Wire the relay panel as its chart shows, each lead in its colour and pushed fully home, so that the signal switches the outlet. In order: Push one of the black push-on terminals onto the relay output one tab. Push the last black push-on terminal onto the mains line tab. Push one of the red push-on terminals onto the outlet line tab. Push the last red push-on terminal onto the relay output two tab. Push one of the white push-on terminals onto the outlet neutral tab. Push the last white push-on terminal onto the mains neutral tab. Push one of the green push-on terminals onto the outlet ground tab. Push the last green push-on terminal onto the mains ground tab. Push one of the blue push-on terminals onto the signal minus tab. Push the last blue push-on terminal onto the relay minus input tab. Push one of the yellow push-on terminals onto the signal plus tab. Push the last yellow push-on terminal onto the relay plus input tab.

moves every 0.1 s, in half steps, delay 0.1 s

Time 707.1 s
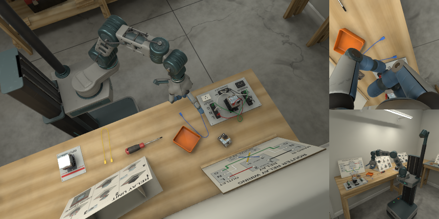C568 R502739362508599492573500569000t500491642i475500609m500506632r371500634e436672406

Rt500493508i500500495m500500504
Rt500493508i500500495m500501505
Rt500492507i501500495m500502504
Rt500492506i501500495m500503504
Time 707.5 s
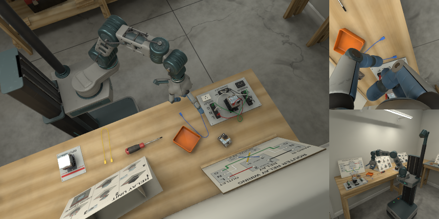C568 R502739362508599492573500569004t500482652i476500603m500505636r371500634e436672406

Rt500495504i501500496m500503505
B508500500
Rm500502504 B523500500
Rm500503504 B538500500
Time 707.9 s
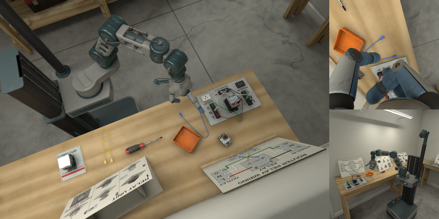C568 R504738362509599492573499568014t500476657i476500599m500508641r371500634e437672406

Rm500503504 B546500500
Rm500503504 B546500500
Rm500503504 B539500499
Rm500503504 B526500499
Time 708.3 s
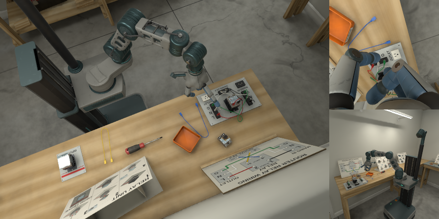C568 R522739370508599492573500569017t500476657i477500598m500512646r371500634e454672413

Rm500503504
Rm500504504
Rm500504504
Rm500504504
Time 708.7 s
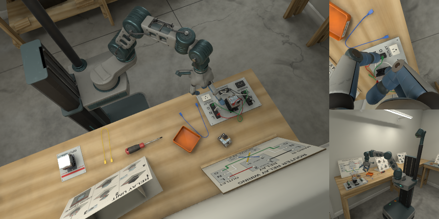C568 R526738371508599492573500568021t500476657i477500598m500516651r371500634e460672415

Rm500504504
Rm500504503
Rm500504503
Rm500504503
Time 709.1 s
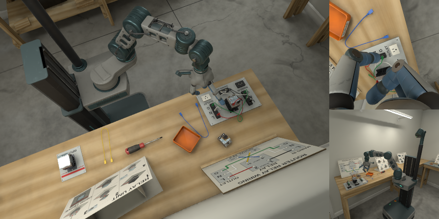C568 R526739371508599492573500568025t500476657i477500598m500520655r371500634e460672415

hold
hold
R512508506495500494500
R527518512488498489500
R550528524478496479500
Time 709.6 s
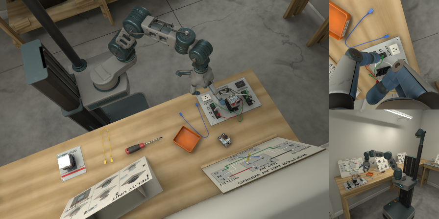C568 R527739372510599490573499568029t500476657i477500598m500524657r371500634e460672416

R570536534469494468500
R581544541463494463500
R582552539462494461500
R572562532467496468500
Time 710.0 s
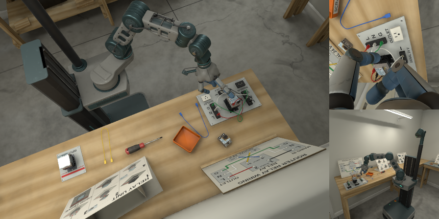C568 R541746377529592473570499571029t500476657i477500598m500524657r371500633e458673425

R553568525474496474500
R532560515482498484500
R517544509490498490500
R507524505
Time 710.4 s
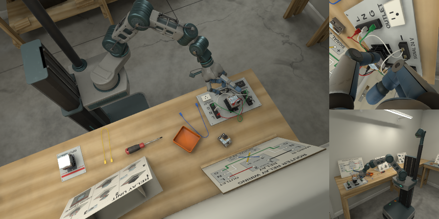C568 R553759382545579458568500573029t500476657i477500598m500524657r371500633e462679431

R501508502499500498500
hold
hold
hold
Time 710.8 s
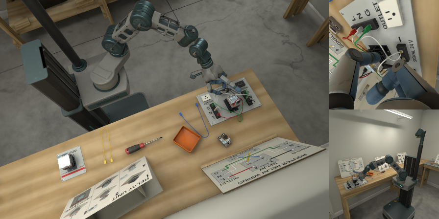C568 R554762382547577457568500573029t500476657i477500598m500524657r371500633e463680432

R503504498
R508508494
R515512490
R520516487
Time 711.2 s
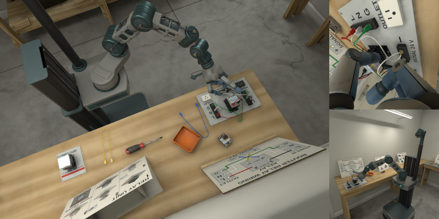C568 R555763382547577457568500573029t500476657i477500598m500524657r371500633e464681431

R520518487
R518520488
R514518489
R511514491e509518495
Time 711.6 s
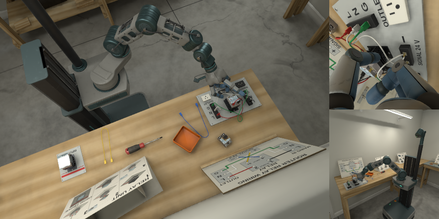C568 R559767379546577457568500573029t500476657i477500598m500524657r371500633e469684429

R506510495
R503506498
R502504496
hold
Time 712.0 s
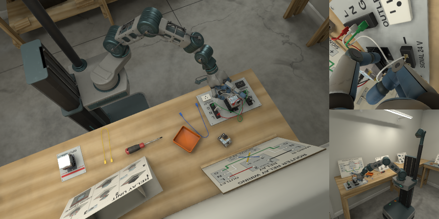C568 R560769378547577457568500573029t500476657i477500598m500524657r371500633e470686428

R500500500
hold
hold
Rt500509502m500494501
hold
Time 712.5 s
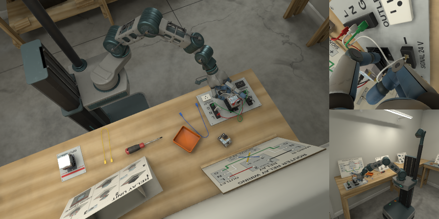C568 R561769378547577457568500573029t500476657i477500598m500524657r371500633e470686428

Rt500511500m500494500
Rt500514497m500492499
Rt500515495m500491498
Rt500517494m500491498
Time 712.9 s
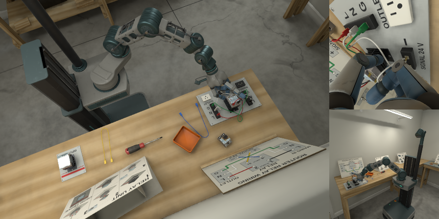C568 R560770377546577456568500573011t500486660i477500598m500516658r371500633e470686428

R505494503499498498500t500519491m500491498
Rt500504497m500494498
Rt500496500
Rt500494501
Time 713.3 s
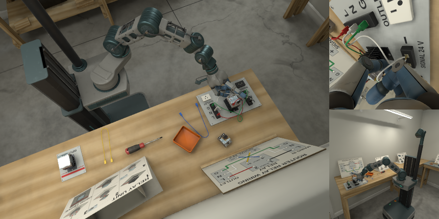C568 R561769378547577456568500573000t500496656i477500598m500512658r371500633e470686428

Rt500496501
Rt500498501
hold
R498498501
R497494502
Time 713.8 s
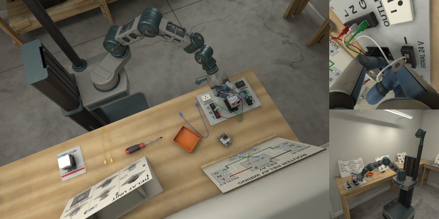C568 R561769378547577456568500573000t500491658i477500598m500508656r371500633e470686428

R495484504501498502500
R492474506501496502500
R491462505501494502500
R492454506502490503500
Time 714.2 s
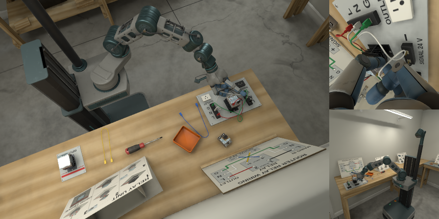C568 R559765379547577458566500575000t500490658i477500598m500508656r371500633e468684428

R498446501502486503500
R501442494502482503500
R504442489504478505500
R509444485504476505500
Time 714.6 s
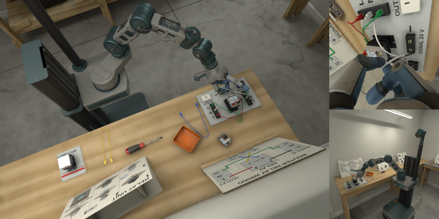C568 R559752379550579466556500583000t500490658i477500598m500508656r371500633e463678426

R512454486502478503500
R508466488502484503500
R505480493501490502500
R503492498
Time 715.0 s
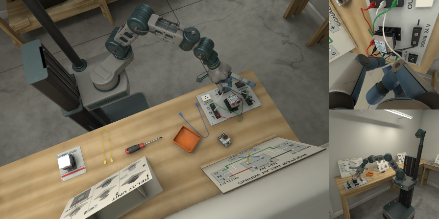C568 R561745377552581473546501589000t500490658i477500598m500508656r371500633e462676423

hold
R500500500502500499500
hold
hold
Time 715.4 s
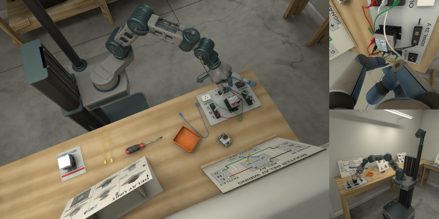C568 R561745376553581474545500589000t500490658i477500598m500508656r371500633e462676422

hold
R504496492500494500500
R512492480500486500500
R520488461501476502500
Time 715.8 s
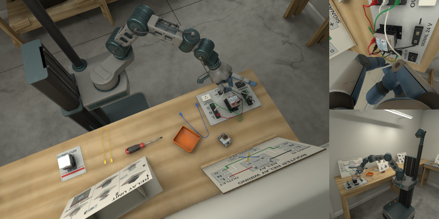C568 R562744375553581475542500591000t500490658i477500598m500508656r371500633e463676421

R527486448501468502500
R530486435500462500500
R534490430502460499500
R531496427502460499500
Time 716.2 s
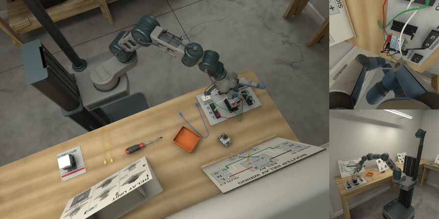C568 R568741365557581488520501598000t500490658i477500598m500508656r371500633e467678409

R530504425502464499500
R527512428502468499500
R523520433502474499500
R521528440502478499500
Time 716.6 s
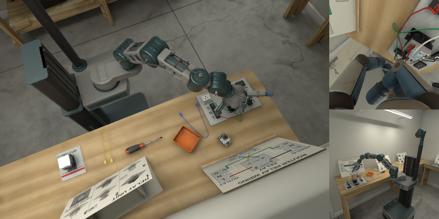C568 R574743350557582502496500600000t500490658i477500598m500508656r371500633e476685387

R519534447500484500500
R515540458500488500500
R511542468502492499500
R508540478
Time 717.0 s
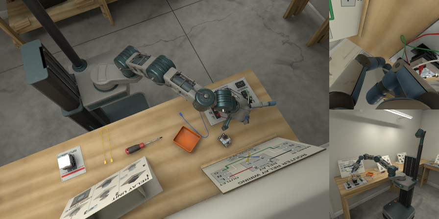C568 R577751341556582509484500599000t500490658i477500598m500508656r371500633e481694371

R505536483
R504526492
R501518494
hold
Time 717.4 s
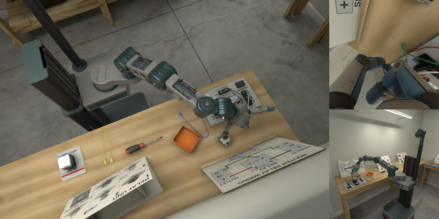C568 R578757338557582510484500599000t500490658i477500598m500508656r371500633e483698367

hold
hold
R500506500498500501500
R500514500
R500522500500500503500
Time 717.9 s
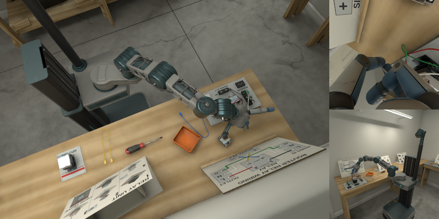C568 R578758337556582509484500599000t500490658i477500598m500508656r371500633e483699367

R499526498498500504500
R499524498498500504500
R500516503500500503500e504516505
R500508500e503512500
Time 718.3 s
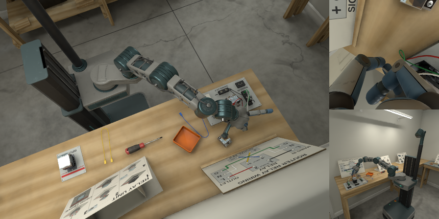C568 R578763337554583509484500599000t500490658i477500598m500508656r371500633e484701368

hold
hold
hold
Rt500491499m500507500
hold
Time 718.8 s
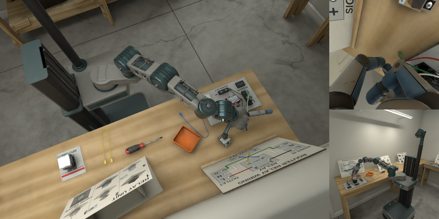C568 R578764337554584509484500599000t500490658i477500598m500508656r371500633e485702368

Rt500491499
Rt500489501m500507500
Rm500508501
Rm500508501
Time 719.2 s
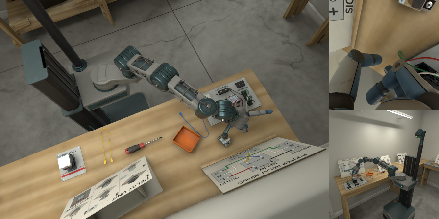C568 R578764337554584509484500599016t500480657i477500598m500515656r371500633e485702368

Rm500509502
hold
hold
Rm500502500
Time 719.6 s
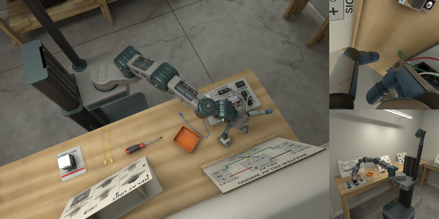C568 R578764337554584509484500599032t500473658i477500598m500524657r371500633e485702368

hold
R500498500t500492493i529500548m500510489r505500505
R502494499t500493477i606500562m500508470
R502484496t500494472i646500531r504500504
R499472493t500500478i626500498m500500479
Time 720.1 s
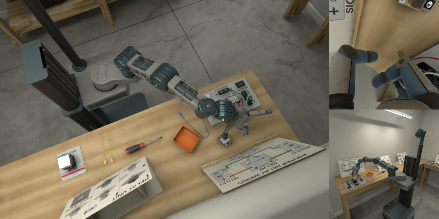C568 R578764337554584509484500599043t500469650i498500640m500531648r374500636e485702368

R498460491t500506489m500493491
R497444492t500509496m500490497
R487432493500504497500t500512499m500487499
R469426499498510491500t500503499m500499499
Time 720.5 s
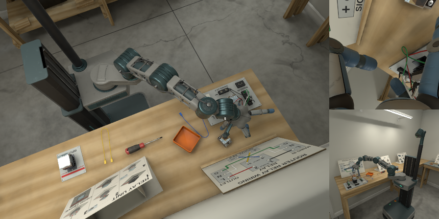C568 R578756336554584509484500599036t500473628i622500640m500527627r376500638e484699365

R450428511499516486500t500504497i499500501m500494496r504500503
R426438523502526486500t500503500i500500499m500497500r501500500
R407454525507534489500t500505497i499500501m500492496r503500503
R394474531511538501500t500507495i495500504m500489492r504500504
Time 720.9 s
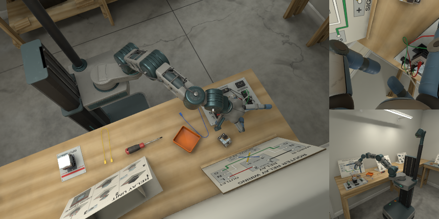C568 R569741337562579502496501600022t500479626i623500639m500520625r378500640e473687377

R388488533516540513500t500500501i501500499m500501501r498500499
R385498532519542521500t500502501i498500502m500498500r501500501
R384500534519542523500t500498503i503500497m500503505r497500497
R384500534516542523500t500502499i497500502m500497500r501500500
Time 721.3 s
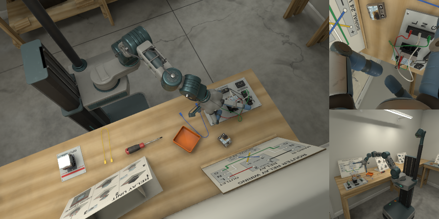C568 R545737343557582492525491596014t500483625i622500640m500516623r378500640e458674396

R388502533514544524500t500499501i502500498m500502502r498500498
R397508531515542529500t500500502m500502503r498500498
R410518525515538534500
R427528520515532542500
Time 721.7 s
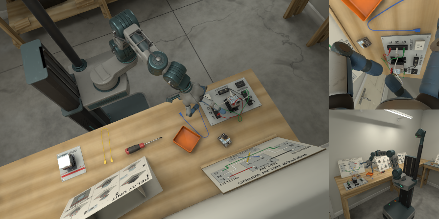C568 R521738350540590487555488583014t500483626i622500639m500516625r377500639e447668410

R444530516514526543500
R463522511510518535500
R479514506507510522500
R492508503504504512500
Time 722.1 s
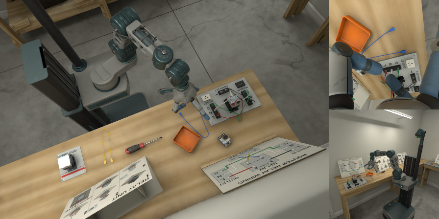C568 R508743354513599490571497570015t500483627i624500638m500517628r376500638e449668412

hold
hold
hold
Ri497500502r498500498
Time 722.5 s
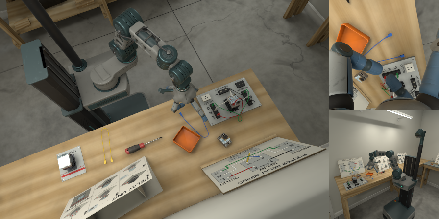C568 R507744354508599492573500569015t500483628i624500638m500517628r376500638e451669411

Ri486500511r498500497
hold
Ri486500510
Ri485500509
